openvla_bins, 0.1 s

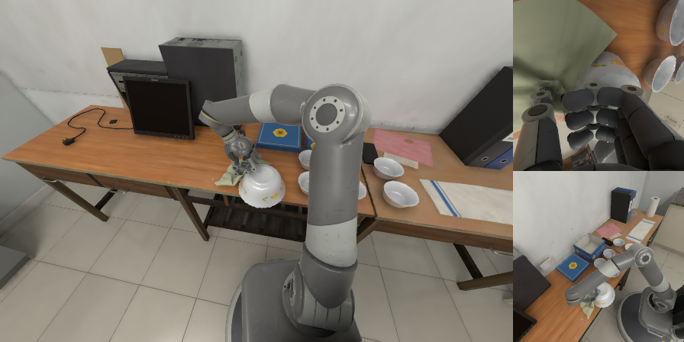R -9 -2 734, 48 67 57, 85 -18 -50, 41, tips 0 -91 176, 30 -27 114, 0 -27 118, -30 -26 115. Base. Head -5 48. Camera 1361, 0 -67 -74

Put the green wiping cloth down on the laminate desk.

116 124 133 129 125 131 69 128 128 128 128 128 128 128 130 129 128 128 128 128 128 128 128 128
